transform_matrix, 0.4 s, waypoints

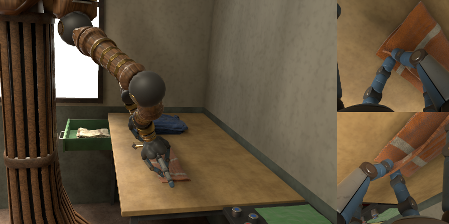R 466 -251 847, 42 0 -91, 91 0 42, 0, tips 0 -12 182, 122 0 175, -2 5 181, -116 0 177. L 467 149 848, 42 0 -91, 91 0 42, 0, tips 0 10 180, 116 0 177, -3 -9 180, -115 0 177. Base. Camera 100 -1510 1484, 27 93 -26, 96 -26 7
right matrix: 0.002 0.908 0.418 0.466 1.000 -0.003 0.003 -0.251 0.004 0.418 -0.908 0.847; gripper: 0.000; thumb: 0.000 -0.012 0.182; index: 0.122 0.000 0.175; middle: -0.002 0.005 0.181; ring: -0.116 0.000 0.177
left matrix: -0.003 0.909 0.417 0.467 1.000 0.003 0.001 0.149 0.000 0.417 -0.909 0.848; gripper: 0.000; thumb: 0.000 0.010 0.180; index: 0.116 0.000 0.177; middle: -0.003 -0.009 0.180; ring: -0.115 0.000 0.177
base: 0.000 0.000 0.000

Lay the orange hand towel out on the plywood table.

right matrix: 0.002 0.908 0.418 0.465 1.000 -0.003 0.003 -0.251 0.004 0.418 -0.908 0.846; thumb: 0.000 0.007 0.171; index: 0.128 0.000 0.170; middle: 0.000 -0.019 0.168
left matrix: -0.002 0.914 0.407 0.466 1.000 0.001 0.004 0.149 0.003 0.407 -0.914 0.846; thumb: 0.000 -0.005 0.171; middle: 0.000 0.012 0.167
base: 0.001 0.001 0.000
